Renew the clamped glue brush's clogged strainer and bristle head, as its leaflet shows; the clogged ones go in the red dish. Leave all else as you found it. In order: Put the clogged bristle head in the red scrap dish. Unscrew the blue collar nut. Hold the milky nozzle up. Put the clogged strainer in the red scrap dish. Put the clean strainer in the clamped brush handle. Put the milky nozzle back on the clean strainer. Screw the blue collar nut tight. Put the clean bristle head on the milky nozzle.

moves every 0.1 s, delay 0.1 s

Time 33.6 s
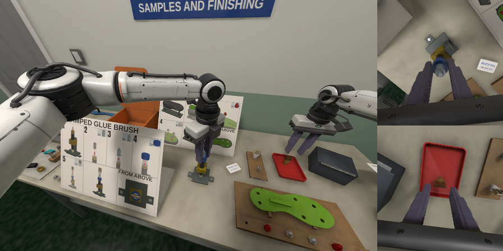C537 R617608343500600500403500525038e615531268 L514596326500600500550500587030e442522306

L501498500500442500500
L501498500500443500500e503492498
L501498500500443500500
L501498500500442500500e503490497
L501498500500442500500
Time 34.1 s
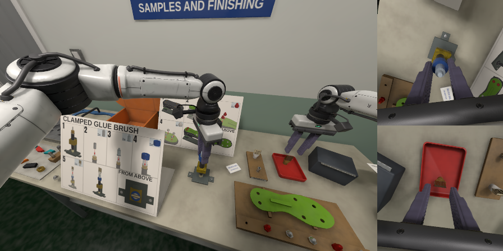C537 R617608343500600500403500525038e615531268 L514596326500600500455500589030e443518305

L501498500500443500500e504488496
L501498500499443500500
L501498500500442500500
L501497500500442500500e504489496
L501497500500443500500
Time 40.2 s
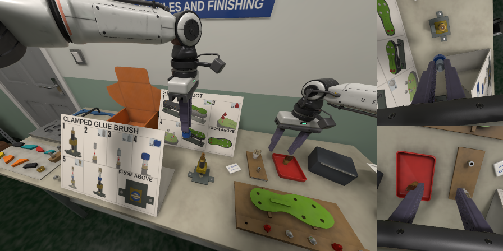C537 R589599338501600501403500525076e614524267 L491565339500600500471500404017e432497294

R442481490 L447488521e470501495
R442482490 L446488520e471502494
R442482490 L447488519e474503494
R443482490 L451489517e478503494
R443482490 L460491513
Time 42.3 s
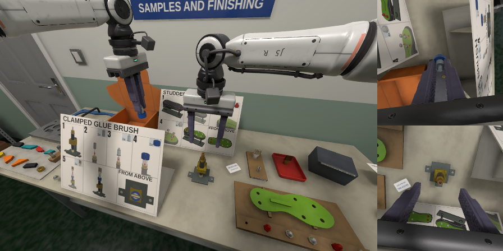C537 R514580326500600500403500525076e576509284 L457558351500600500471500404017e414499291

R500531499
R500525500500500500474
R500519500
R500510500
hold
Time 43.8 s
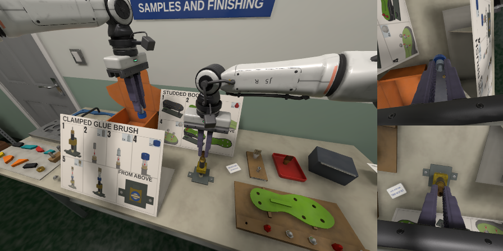C537 R515587326500600500403500525011e577511284 L457558351500600500471500404017e414499291

R542491502
R555505504
R560513504
R562516503e540508482
R562515503
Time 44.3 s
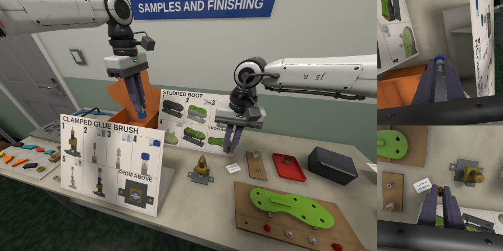C537 R544589328499600500403499525011e598513276 L457558351500600500471500404017e414499291

R561515504
R561516504
R562516504
R562515504e524510480
R561515503e520509481
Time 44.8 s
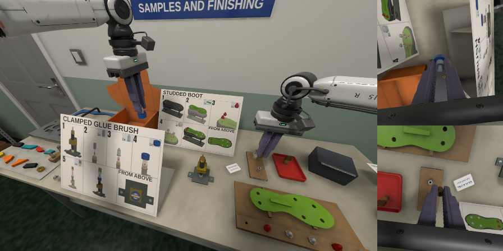C537 R578598329499600500403499525011e615521265 L457558351500600500471500404017e413499291

R561515504e517511484
R561516504e514511486
R558515504 L500500500
R547512502
R533508502
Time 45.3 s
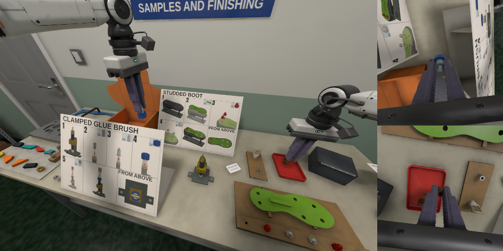C537 R609606331499600500403499525011e622527258 L457558351500600500471500404017e413499291

R517504501
R505500501
hold
hold
hold
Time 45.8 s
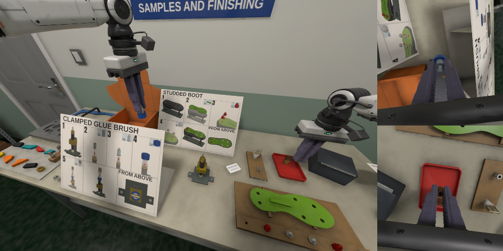C537 R614606331500600500403500525011e623527258 L457558351500600500471500404017e414499291

hold
R500516500
R500532499
R500536499
R500531500
R500524500
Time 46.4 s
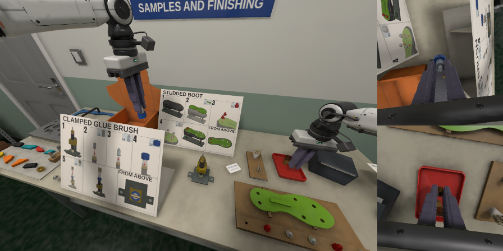C537 R614620331500600499403500525011e623533259 L457558351500600500471500404017e413499291

R500516500501500500511
R500508500
hold
hold
hold
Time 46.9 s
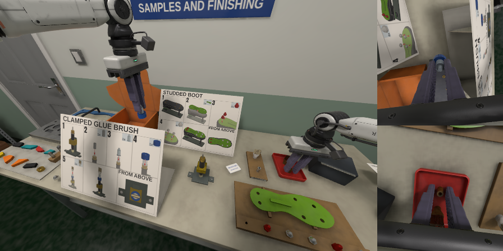C537 R614625331500600500403500525022e623535259 L457558351500600500471500404017e414499291

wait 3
R500484500
R499468500500500500540
R493461500500500500540e500481496
R485463500500500500540
R466475500499500500540
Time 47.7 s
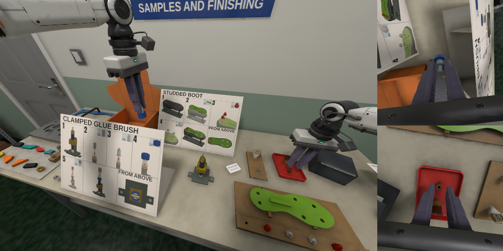C537 R612611331500600501403500525028e623528258 L457558351500600500471500404017e414499291

R448488500499500500537
R441495501
R443496501e484492517
R454497500e485492515
R468497499e489494510
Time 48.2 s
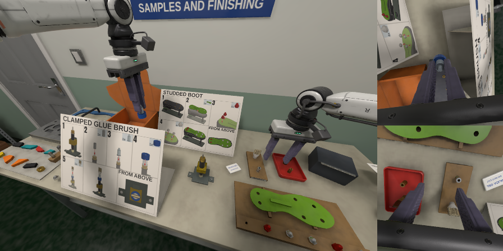C537 R584606331501600500403500525073e616524266 L457558351500600500471500404017e414499291

R483499499
R495500500
hold
hold
hold
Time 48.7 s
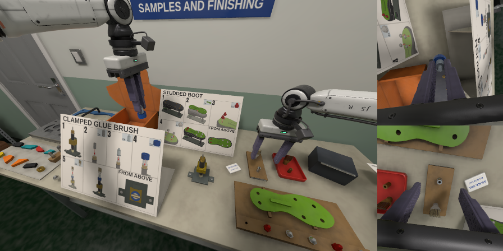C537 R578605331500600500403500525076e614523267 L457558351500600500471500404017e414499291

hold
R501514500500500500460
R501528500500500500460
R501533499500500500460
R500530500
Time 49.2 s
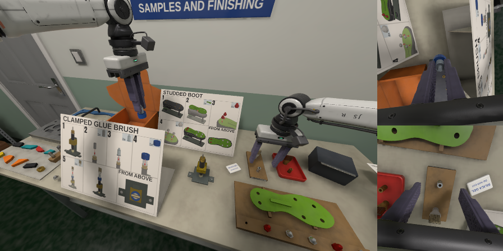C537 R578615331500600500403500525055e614527268 L457558351500600500471500404017e413499291

R500525500500500500476
R500519500
R500510500
R500503500
hold
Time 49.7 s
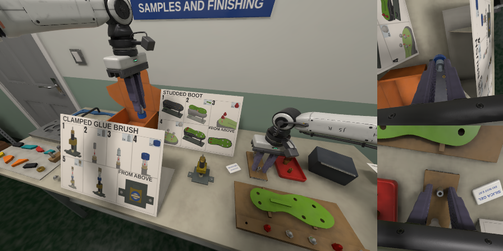C537 R578623331500600500403500525031e614531270 L457558351500600500471500404017e414499291

R500500500501500500469
hold
R500500500500500500500
hold
hold
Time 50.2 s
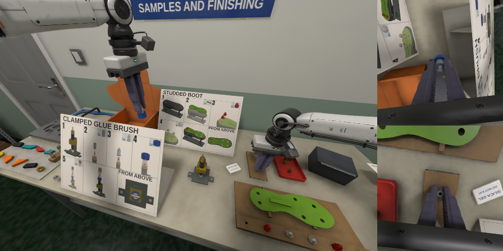C537 R578623331500600500403500525011e614531269 L457558351500600500471500404017e414499291

hold
R500483500
R499465500500501500500
R494456499500504500500e499478496
R486457498499510500500e494476499
R466464497499524500500
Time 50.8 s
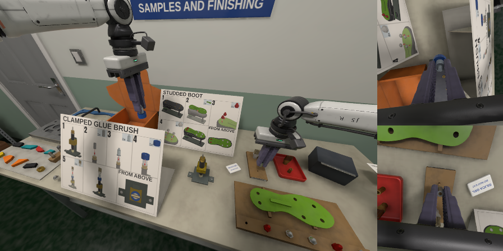C537 R576608331500600501404500530011e613523268 L457558351500600500471500404017e413499291

R447473496499537500500
R439477495500542500500
R438477494500543501500e466478516
R439477494500544501500
R439478495500544501500
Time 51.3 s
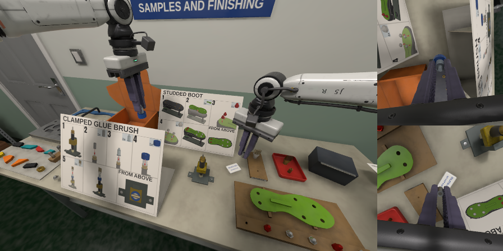C537 R547593328500600500447500585011e596511276 L457558351500600500471500404017e414499291

R439478495500544501500
R442479495500542501500
R453483496500534500500e462484504
R466488497500524500500e471487501
R483494499501513501500
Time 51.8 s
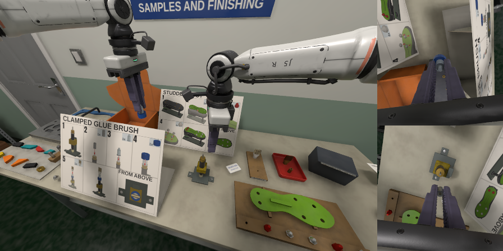C537 R517583326501600500518500598011e574503281 L457558351500600500471500404017e414499291

R496498500
hold
R500500500
hold
R500502500
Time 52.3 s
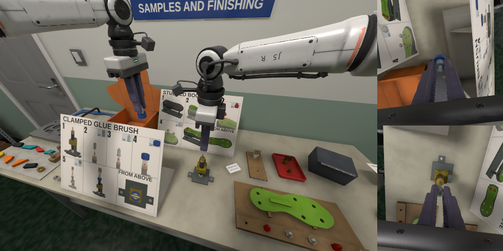C537 R514582326500600501525499597011e574502281 L457558351500600500471500404017e413499291

R500508500
R500514500
R500515500
R500512500
R500506500
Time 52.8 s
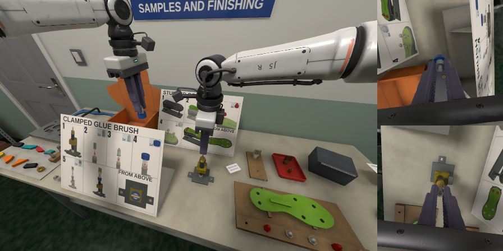C537 R515587326500600500525500597011e574505282 L457558351500600500471500404017e413499291

hold
hold
R500500500
R500502500
R500505500
R500506500
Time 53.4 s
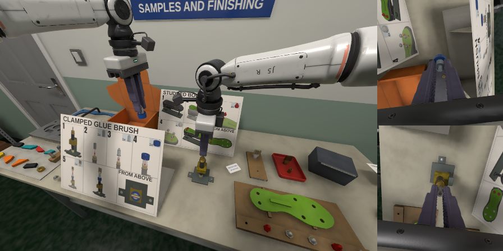C537 R514589326500600501525500597011e574505282 L457558351500600500471500404017e413499291

R500506500
R500505500
R500505500
R500506500
R500506500
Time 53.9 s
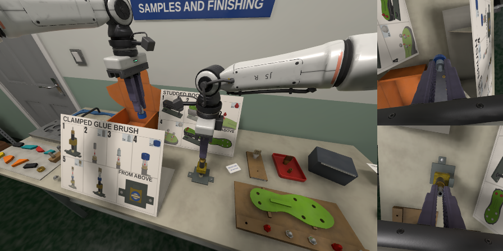C537 R514592326500600501525500597011e574507283 L457558351500600500471500404017e413499291

R500505500
R500505500
hold
R500500500
hold
hold
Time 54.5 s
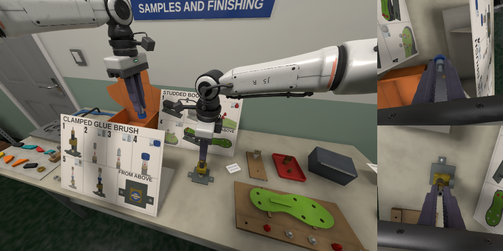C537 R514594326500600501525499597011e574507283 L457558351500600500471500404017e413499291

hold
hold
hold
R500500499500500500519
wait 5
R501484501
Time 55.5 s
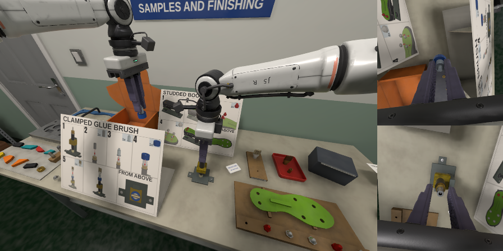C537 R514594326500600501525499597030e574507283 L457558351500600500471500404017e413499291

R505471502500498500540 L502501499
R524480508500485500540 L514503496
R543499515499471500540 L529506493
R555513520499465500540 L543510490
R558518522500463500536 L550512486e524497506
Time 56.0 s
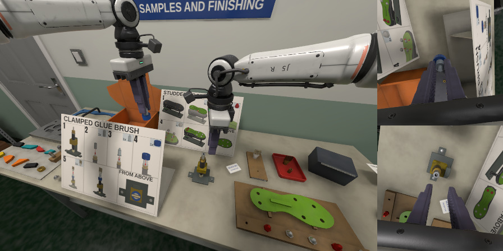C537 R528587330500600500495500600051e586510281 L466560349500600500471500404017e419499293

R557518521500462500500 L551512481e526495504
R557518520501462499500 L551511477e526495503
R557518521501462499500 L551508475e526496502
R557518521500462499500 L550506474e529496502
R557518520500462499500 L549504474e531496500
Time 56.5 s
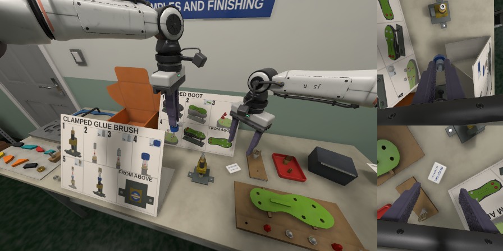C537 R559598342499600500431500572077e600521278 L494566337499600500471500404017e434496294

R554517519501464500500 L547502475e531497499
R544514516501471500500 L537500481e526498499
R531510512501479499500 L526500486e519499499
R515505507501488499500 L513501493e509500499
L504500498
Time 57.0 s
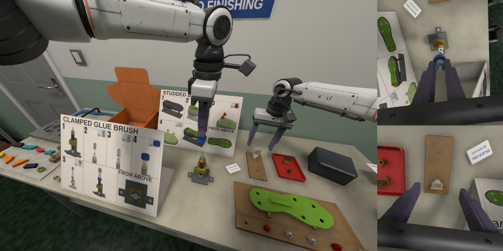C537 R583605350499600500404499527077e603529278 L514567326499600500471500404017e447496293

R500500501500500499500
R500500500
hold
hold
hold
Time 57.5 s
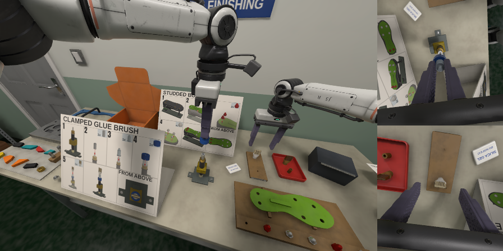C537 R583605350500600500403500525077e602529278 L514567326500600500471500404017e447496293

L499500501
hold
L500500501
hold
hold
L499511499503500497500
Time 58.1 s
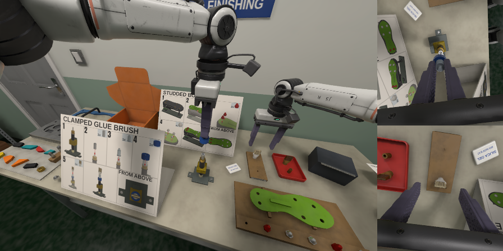C537 R583605350500600500403500525077e602529278 L514567326500600500471500404017e447496293

L499521498506500495500
L498526497508500494500
L498527497508500494500
L499524497507500494500e485498498
L499520498506500495500e490498497
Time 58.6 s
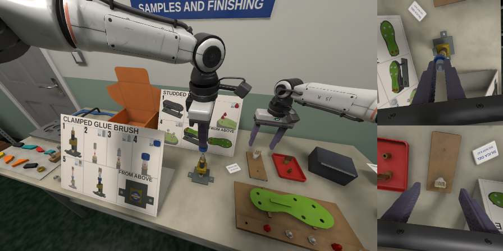C537 R583605350500600500403500525077e603529278 L513579325509599512472514405017e437495293

L500514499e495500499
L500509500
L500505500
L500504500
L501503501
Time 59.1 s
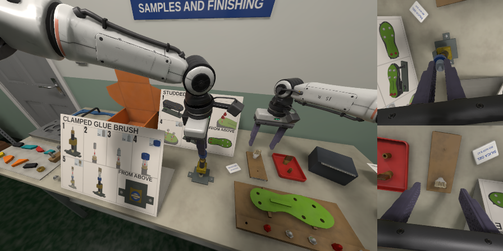C537 R583605350500600500403500525077e602529278 L513584325513598516473519406017e436496294

L501502502
L502501503
hold
L502500502
L502501502499500501500
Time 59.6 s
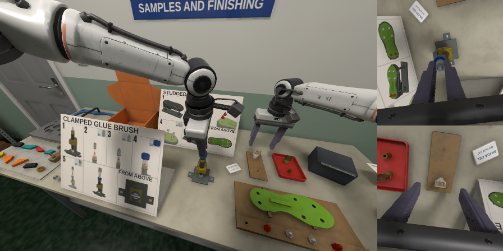C537 R583605350500600500403500525077e602529278 L514585326512598516473518406017e437496294

L502501503496500503500
L502501503494500504500
L501502502494500504500
L501502501494500504500
L500503501495500504500
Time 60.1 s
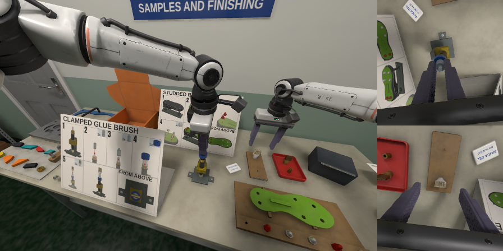C537 R583605350500600500403500525077e602529278 L514586326505600505472507404017e443501297

L500503500495500504500
hold
hold
hold
hold
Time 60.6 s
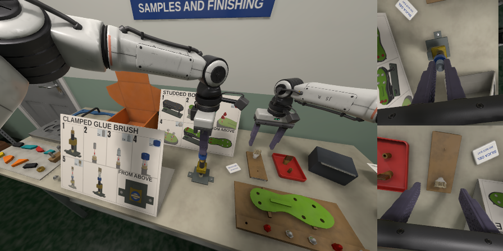C537 R583605350500600500403500525077e602529278 L514586326501600500471500404017e446503298

L500504500
L500509500
L500511500
L500510500
L500506500
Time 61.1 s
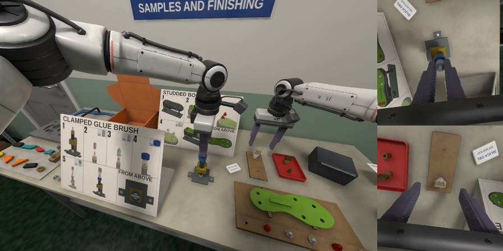C537 R583605350500600500403500525077e602529278 L514590326500600500472500404017e446504299

hold
hold
L500501500500500500525
hold
hold
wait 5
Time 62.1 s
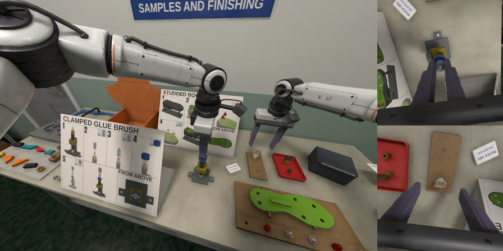C537 R583605350500600500403500525077e602529278 L514591326501600500472500404031e446505299

hold
hold
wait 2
L500508500500500501504
L500516500e504504502
L500514500e503503501
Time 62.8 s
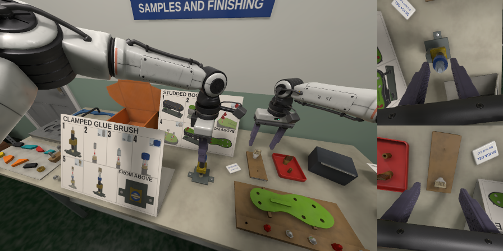C537 R583605350500600500403500525077e602529278 L514596326500600500472500404043e448506299

R500500500 L500507500
L500503500
hold
hold
L500500500500500500460
L500499500500500500460
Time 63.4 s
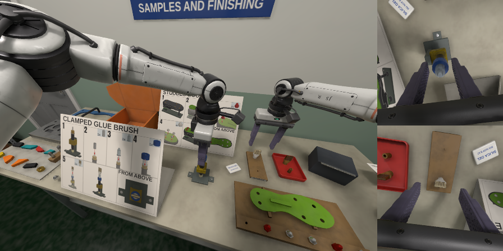C537 R583605350500600500403500525077e602528278 L514597326500600500472500404046e448506300

L500499500500500500460
L500500500500500500465
hold
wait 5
L500500501500524500500
L500500501500548499500e494510506
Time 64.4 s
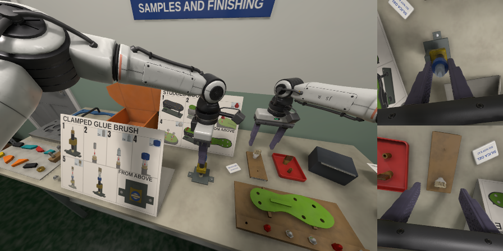C537 R583605350500600500403500525077e602528278 L514596326499600500458500409030e447507300

L500500501500556499500
L500500500500557500500
L500500500500557500500e496510504
L500500500500557500500
L500500501500557500500e497510504
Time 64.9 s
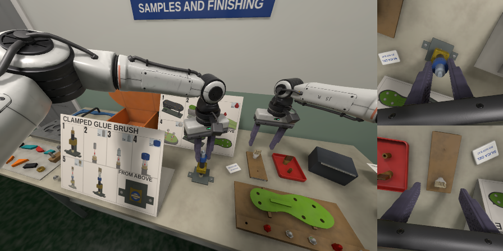C537 R583605350500600500403500525077e602529278 L514597326500600500400500495030e444514303

L500500501500557500500
L500500501500557500500e497509503
L500500500500557500500
L500500500500558500500e498509503
L500500501500558500500
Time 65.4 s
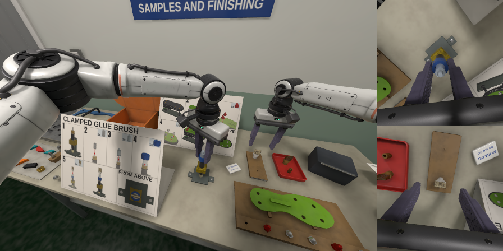C537 R583605350500600500403500525077e602529278 L514597326500600500449500586030e443519305

L500500501500557500500e498507502
L500500501500557500500
L500500501499557500500e498506501
L500500501499557500500
L500500501500557500500e498505501
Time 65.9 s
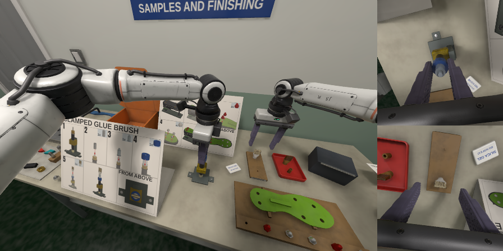C537 R583605350500600500403500525077e602529278 L514597326500600500553500585030e442523306

L500500501500557500500
L500500501500557500500
L500500501500557500500e500505501
L500500501500557500500
L500500501500553500510
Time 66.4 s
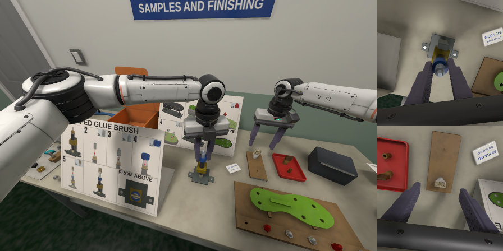C537 R583605350500600500403500525077e602529278 L514597326500600500598500482030e442527307

L500500501500533500509
L500500501500512500500
hold
hold
hold
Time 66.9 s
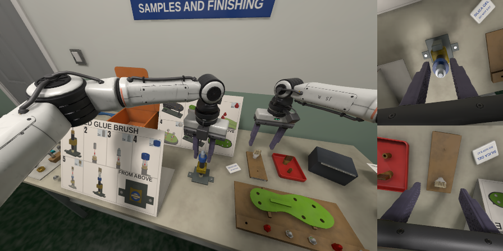C537 R583605350500600500403500525077e602529278 L514597326500600500593500463039e441528307

L500500499500496500506e500495499
L500500499500476500500e501494499
L500500500500454500500
L500500500500444500500e501494499
L500500500500443500500
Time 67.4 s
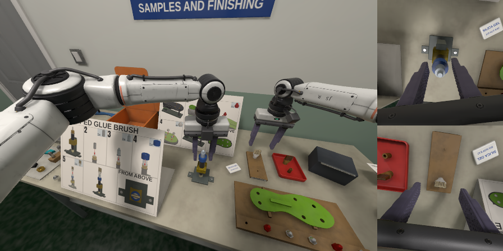C537 R583605350500600500403500525077e602528278 L514597326500600500598500520045e442525307

L500500500500443500500
L500500500499443500500e502494499
L500500500500443500500
L500500500500443500500e502491498
L500500499500443500500
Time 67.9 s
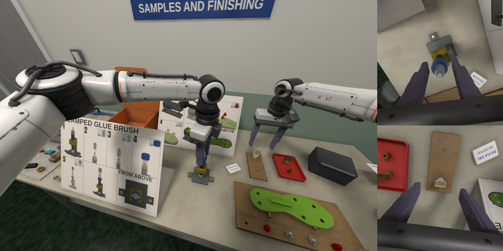C537 R583605350500600500403500525077e602529278 L514597326500600500517500599045e442522306

L500500500500443500500
L500500500499443500500e503492498
L500500500499443500500
L501499500500443500500
L500500500500443500500e503491497
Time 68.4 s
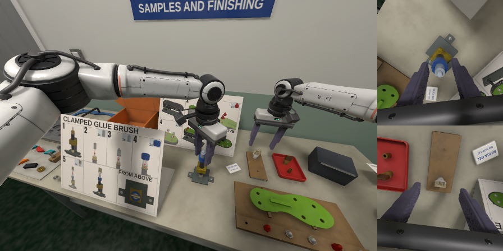C537 R583605350500600500403500525077e602529278 L514597326500600500427500569045e443518305

L500500500500443500500
L500500500500443500500e505490497
L500500500500443500500
L500500500500443500500e504489496
L500500499499443500500
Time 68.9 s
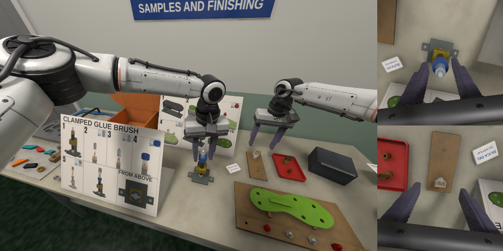C537 R583605350500600500403500525077e602529278 L514597326500600500405500468045e445513303

L500499500500442500500e504489495
L499500500500443500500
L500500500500447500460e505488494
L500500500500467500460
L500499500500489500460
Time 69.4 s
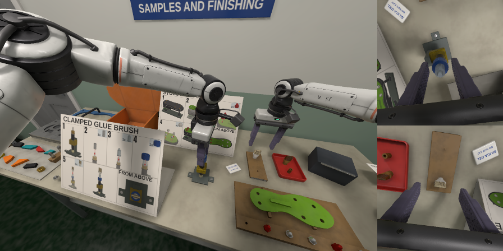C537 R583605350500600500403500525077e602529278 L514597326500600500471500404045e448507300

L500500500
hold
L500500501500500500470
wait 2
L500501500500524500500
L500501500500549500500e495510505
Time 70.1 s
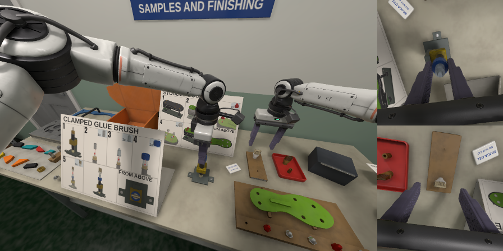C537 R583605350500600500403500525077e602529278 L514597326500600500467500406030e447508301

L500501501500557500500
L500501500500557499500e495511505
L500501501500557499500
L500501500500557500500
L500501500500557500500e496510504
